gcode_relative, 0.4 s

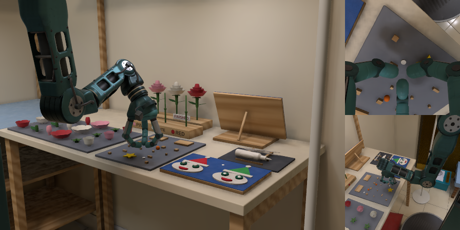R 375 53 47, 0 -1 -100, -35 93 -1, 15, tips 0 -15 137, 13 8 137, -14 8 137. Base. Camera -219 -875 387, 59 78 -21, 79 -61 -2

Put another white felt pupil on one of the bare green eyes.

G91 G1 X-1.0 Y3.1 Z-1.5 A0.0 B0.1 C0.2 S14.9
